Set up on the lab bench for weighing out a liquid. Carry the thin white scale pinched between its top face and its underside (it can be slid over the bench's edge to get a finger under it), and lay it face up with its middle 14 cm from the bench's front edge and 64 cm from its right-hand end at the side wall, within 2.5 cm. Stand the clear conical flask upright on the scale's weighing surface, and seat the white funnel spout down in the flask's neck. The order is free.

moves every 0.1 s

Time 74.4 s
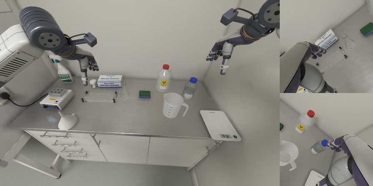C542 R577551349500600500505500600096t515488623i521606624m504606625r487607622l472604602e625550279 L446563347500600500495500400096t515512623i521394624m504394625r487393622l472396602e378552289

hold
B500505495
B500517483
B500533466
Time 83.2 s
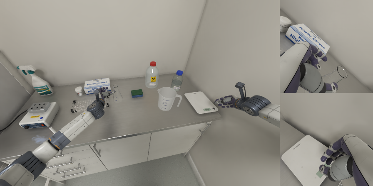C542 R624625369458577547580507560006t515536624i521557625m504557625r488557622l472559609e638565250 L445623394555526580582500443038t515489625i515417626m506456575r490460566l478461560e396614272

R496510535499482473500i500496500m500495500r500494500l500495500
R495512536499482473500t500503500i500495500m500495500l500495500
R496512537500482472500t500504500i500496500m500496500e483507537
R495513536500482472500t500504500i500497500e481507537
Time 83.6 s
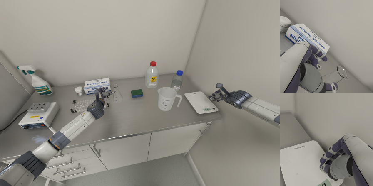C542 R623630383480590538560480578000t515540624i521552626m504551625r488552622l472553609e632569264 L445623394555526580582500443038t515489625i515417626m506456575r490460566l478461560e396614272

R495513536500482472500t500501500i500499500m500499500r500499500e479506536
R495513534500483474500t500505498i500495498m500498499 Le503503498
R496512532500484475500t501510496i499493497m500497498
R497509524500488481500t501514495i499491497m500496498
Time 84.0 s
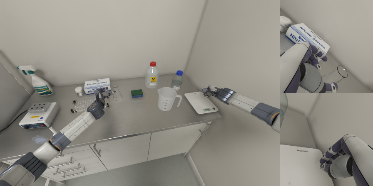C542 R622636396504593536530465589000t515542624i521551625m504549624r488551622l472553609e623571278 L445623393555526580582500443038t515489625i515417626m506456575r490460566l478461560e397615271

R498506515500493488500t501505499i499496499m500499500
R499503507500497494500t501502499i500497499
hold
hold
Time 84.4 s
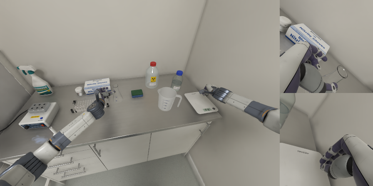C542 R621637399509593536523463590000t515541624i521551625m504549625r488551622l472553609e619572282 L445623394555526580582500443038t515489625i515417626m506456575r490460566l478461560e397615271

hold
hold
B501495505
B505483517
B509466531
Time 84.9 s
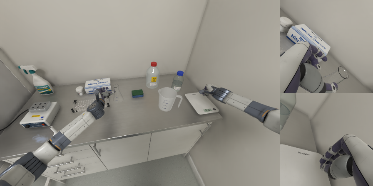C542 R622636399510593536523463590000t515541624i521551625m504549625r488551622l472553609e621572283 L446623394555526580582500443038t515489625i515417626m506456575r490460566l478461560e398615272

B511453543
B510448547
B508452544
B505464533
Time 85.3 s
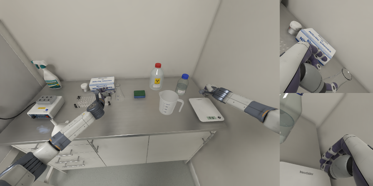C542 R621638399509593536524463590000t515541624i521551625m504549625r488551622l472553609e618572282 L445623393555526579582500443038t515489625i515417626m506456575r490460566l478461560e395614271

Ri500498499 B503482517
hold
hold
hold
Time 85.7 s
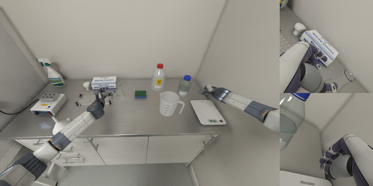C542 R621637399509593536523463590000t515541624i522551625m504549625r488551622l472553609e619572282 L445623393555526580582500443038t515489625i515417626m506456575r490460566l478461560e397615271

Rt500503499
hold
hold
Rt501504499i499497499
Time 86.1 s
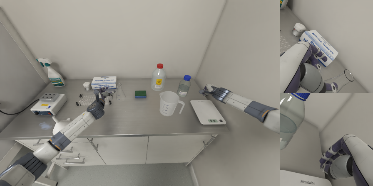C542 R621637399509593536523463590000t515541624i522551625m504549625r488551622l472553609e619572282 L445623394555526580582500443038t515489625i515417626m506456575r490460566l478461560e397615271

R499499500
hold
hold
R501511507
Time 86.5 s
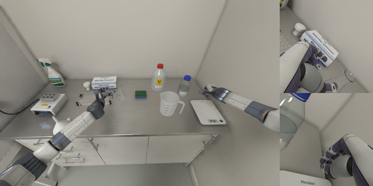C542 R621637399509593536523463590000t515541624i521551625m504549625r488551622l472553609e620572282 L445623394555526580582500443038t515489625i515417626m506456575r490460566l478461560e397615271

R501521514
R500531517
R501532515
R501530508t500503499
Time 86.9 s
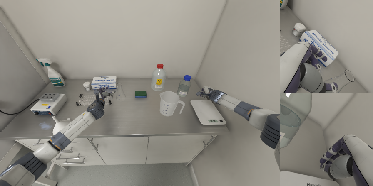C542 R622647404509593536523463590000t515541624i521551625m504549625r488551622l472553609e610578289 L445623393555526580582500443038t515489625i515417626m506456575r490460566l478461560e397615271

R501524501
R501515489
R500507480
R503501472i500497499
